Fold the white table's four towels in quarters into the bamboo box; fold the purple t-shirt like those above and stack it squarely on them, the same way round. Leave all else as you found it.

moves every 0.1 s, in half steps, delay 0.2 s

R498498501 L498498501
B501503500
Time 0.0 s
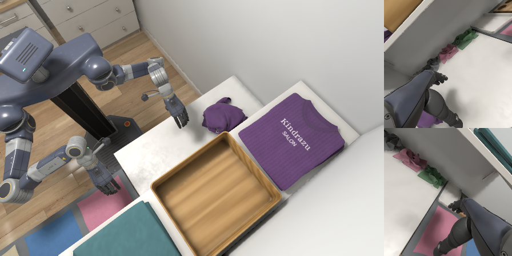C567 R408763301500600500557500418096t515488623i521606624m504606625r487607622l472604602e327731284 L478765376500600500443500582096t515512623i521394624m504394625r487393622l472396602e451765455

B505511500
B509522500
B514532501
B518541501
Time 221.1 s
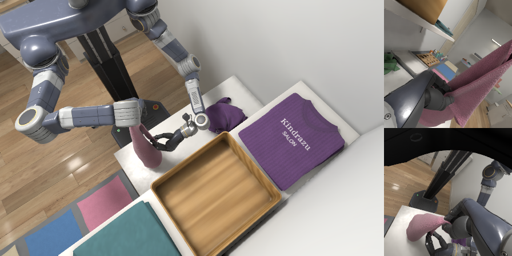C567 R447695341504599487471514595000t516540624i522550626m503547625r488547622l472549609e383660324 L456748340406529520520500598000t516462625i522449626m505451626r488453622l473451610e497735432

R497498497502518499500 L506496508499496494500
R497500495502524499500 L506496510498496491500
R497500495504526499500e484500496 L508494510498496491500
R498500493504528499500 L510492511498496491500
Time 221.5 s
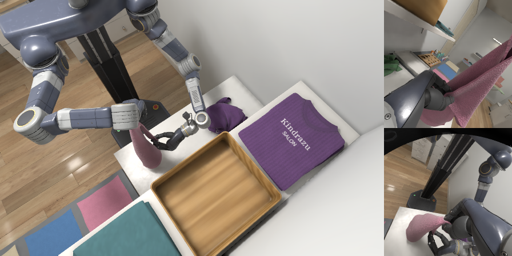C567 R447695340503599487481513597000t516540624i522550626m503547625r488547622l472549609e381661324 L458748340407531518519499598000t516462625i522449626m505451626r488453622l473451610e498735433

R498500491502528499500 L510492509498496491500
R498500493502528499500 L510492509498496491500
R498500493504528499500 L510492509498496491500
R498500491504528499500e478498499 L510490511498496491500
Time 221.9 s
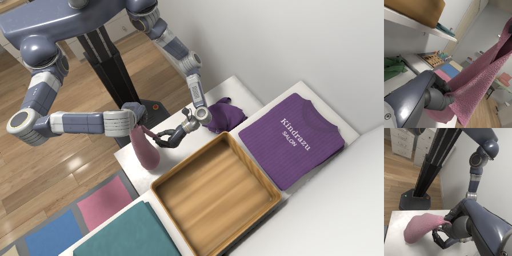C567 R447695338501599490504510599000t516540624i522550626m503547625r488547622l472549609e375661322 L460747342409539514515500599000t516462625i522449626m505451626r488453622l473451610e499736437

R498500491502528499500 L510488511498496491500
R498500491502528499500 L510488511498496491500e512492511
R500500490504528499500 L510488509498496493500e512492511
R500500490504526499500 L510490509500496492500
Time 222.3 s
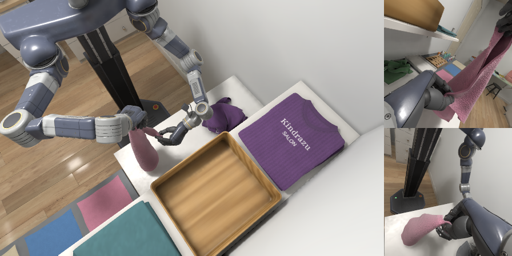C567 R446695336500600493526507596000t516540624i522551626m503547625r488547622l472549609e370661322 L463745344411545511512500599000t516462625i522449626m505451626r488453622l473451610e501735441

R498500491502526499500 L510488509500496492500
R498500489502528499500 L512488509498496491500
R500500490504528499500m502487493 L512488511498496491500
R500500492504528499500e479500501 L510486511498496491500
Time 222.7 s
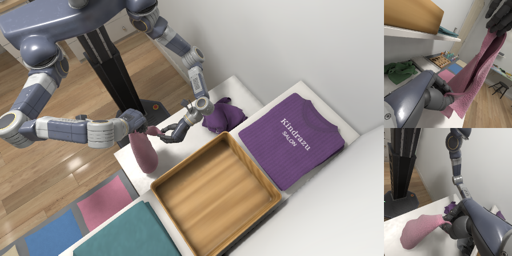C567 R447696333499600495545504589000t517540624i522551626m503547625r488547622l472549609e365662322 L466743345414550507509500600000t516462625i522449626m505451626r488453622l473451610e503734443

R498500491502528499500e477496503 L510486509498494491500
R498500489502528499500e482508500 L512486509498496491500
R498500489502528499500m501487492e484522496 L512486509498496491500
R501500488503528497500 L512486509498494489500
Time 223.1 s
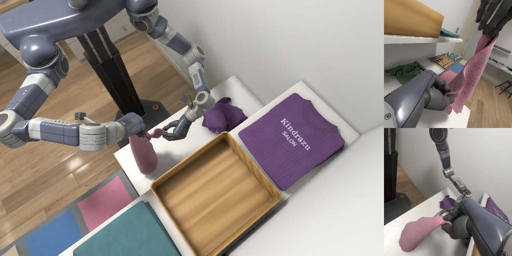C567 R447696330499600498563502577000t517540624i522551626m504547626r488547622l472549609e359662322 L469740347417556503505501600000t516462625i522449626m505451626r488453622l473451610e504733446

R501500488503528495500 L512484509497492487500
R498500489501528494500 L515482508497492487500
R498500489501528494500 L517480506497492487500
R501500488501526494500e482522500 L517480506498494485500
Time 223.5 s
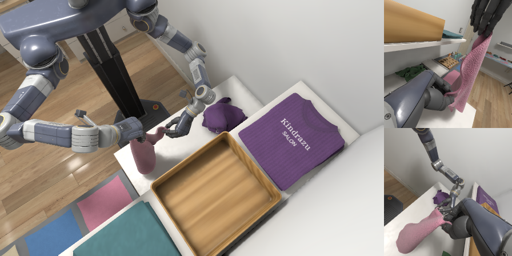C567 R448696327502600501579498562000t517540624i522551626m504547625r488547622l472549609e354665322 L472737348423563499500502600000t516462625i522449626m505451626r488453622l473451610e506732449

R501500486501526494500 L517480504498494485500
R501500486501528494500 L518478500498492485500
R501500486501528494500 L520476501498492485500
R499500487501528494500 L520476501497492487500
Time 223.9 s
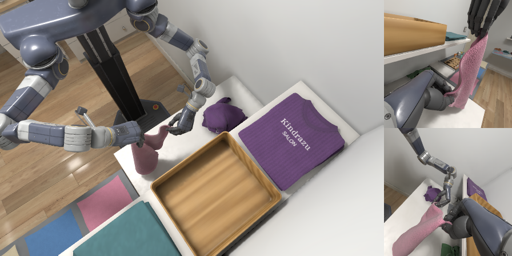C567 R448697324506600501590494544000t517540624i522551626m504547625r488547622l472549609e349668322 L477733349430572493495504600000t516461625i522449626m505451626r488453622l473451610e509729450

R501498488501528494500e484508504 L520476501497492487500e518476502
R501498486501528494500e487516501 L521474499496492484500
R503500486501526494500 L521474499498492485500
R504500484501528494500 L519474497498492485500
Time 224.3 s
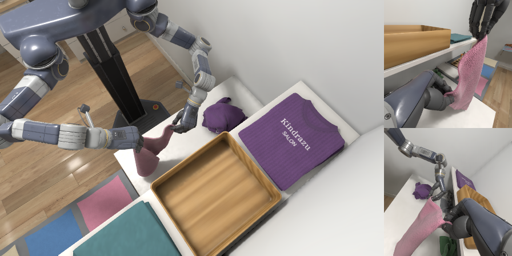C567 R449697321510599501596490526000t517540624i522551626m504547625r488547622l472549609e345668323 L481729348438578489490507599000t516461625i522449626m505451626r488453622l473451610e512725451

R503500486501528494500 L519472497498492485500
R503500488501528494500e493502502 L517472498497494487500
R503500486501528494500e498510500 L516474496498494485500
R503502488499526494500e496506501 L516474494496490483500
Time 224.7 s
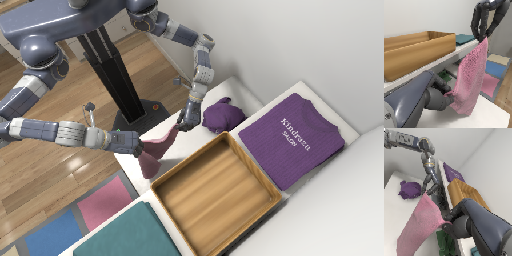C567 R450697317515599500599485505000t517540624i522551626m504547625r488547622l472549609e342669324 L486724347448584484485510598000t516461625i522449626m505451626r488453622l473451610e515720451

R503502488498526493500 L516472494495488480500
R505502489498528493500e495494503 L514470495495488478500
R505500489496528493500e502506499 L512468493496488476500
R505502489496526493500e502504499 L515470491496488476500
